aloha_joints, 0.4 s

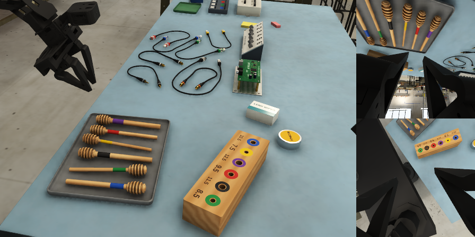R joints 21 -29 112 28 81 127, 271 -291 296, 9 53 -85, 96 -27 -7, 66. L joints 27 17 91 29 50 -68, 480 168 144, 19 -51 -84, 98 19 10, 27. Camera -79 -179 488, 80 22 -56, 29 -96 4
[0.479, 0.299, 1.590, 0.499, 0.872, -1.180, 0.40, 0.358, -0.504, 1.951, 0.486, 1.406, 2.216, 1.00]

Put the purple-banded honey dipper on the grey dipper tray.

done
